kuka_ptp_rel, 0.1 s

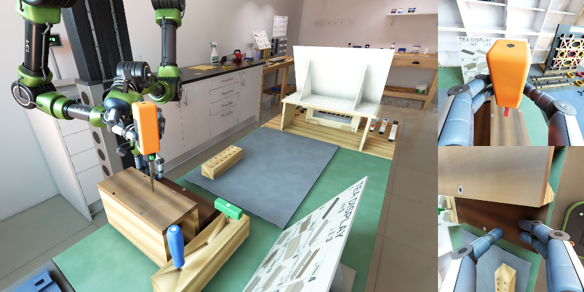R joints -21 -38 122 -52 -21 -132, 384 -177 101, 53 -6 -85, -85 -15 -51, 26, tips 0 -22 145, 12 22 147, -12 21 146. L joints -56 15 101 0 -43 106, 523 -278 330, 89 -22 -39, -23 -97 2, 34, tips 0 23 142, 12 -28 147, -12 -28 147. Torso joints 727. Base. Camera 932 -538 534, -55 70 -46, 79 61 -1

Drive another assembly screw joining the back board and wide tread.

R: GRIP(42.2)
L: PTP_REL {A1 1.18, A2 -3.05, A3 3.62, A4 1.57, A5 -0.68, A6 -1.61}
L: GRIP(20.1)
